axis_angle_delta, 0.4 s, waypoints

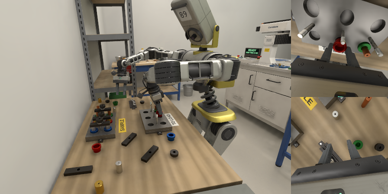R 507 -244 105, 15 29 -95, 88 -47 0, 43. L 294 24 64, -24 0 -97, -1 -100 0, 38. Base. Camera 494 814 440, -14 -93 -33, -99 17 -4

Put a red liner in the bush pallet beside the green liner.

right position: 5.7 -4.9 -0.8; rotation: 0.03 -0.04 -1.00 33.9
left position: 0.0 0.0 0.0; rotation: -0.80 -0.47 0.38 0.1; gripper: 2.8
base: 0.0 0.0 0.0
